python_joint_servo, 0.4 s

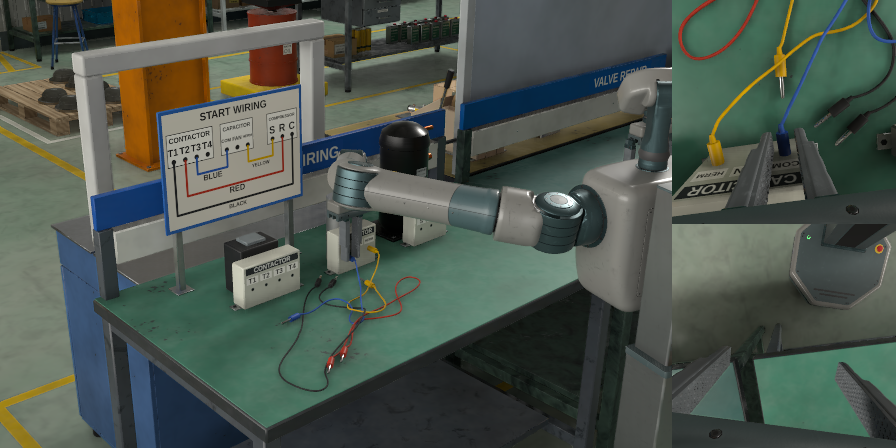R joints 98 59 -58 141 -56 109 -90, 343 -279 256, 0 0 -100, 0 100 0, 128. L joints 102 54 -111 86 97 -79 45, 651 438 61, 1 0 -100, -27 96 0, 27. Torso joints 680. Base. Camera -1347 1407 1066, 84 -39 -38, -42 -91 0
right.servo_j([1.708, 1.023, -1.011, 2.468, -0.971, 1.910, -1.569])
right.gripper.move(0.128)
left.servo_j([1.784, 0.951, -1.945, 1.498, 1.701, -1.376, 0.788])
left.gripper.move(0.027)
torso.move(0.680)
base.move(0.000, 0.000, 0.000)

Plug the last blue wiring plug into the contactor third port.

right.servo_j([1.709, 1.022, -1.011, 2.468, -0.970, 1.910, -1.568])
left.servo_j([1.860, 1.132, -1.937, 1.605, 1.687, -1.458, 1.012])
left.gripper.move(0.042)
